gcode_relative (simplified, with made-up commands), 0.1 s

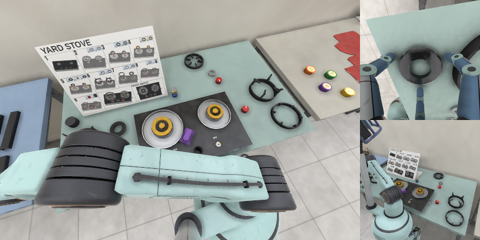R 144 617 21, 0 0 -100, 79 -62 0, 112, tips 0 -64 147, 55 32 146, -55 32 147. Base. Head -17 66. Camera 32 192 664, 39 -12 -91, -30 -96 0

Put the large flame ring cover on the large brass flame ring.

G91 G1 X0.0 Y0.0 Z-2.7 A0.0 B0.0 C0.0 S112.4
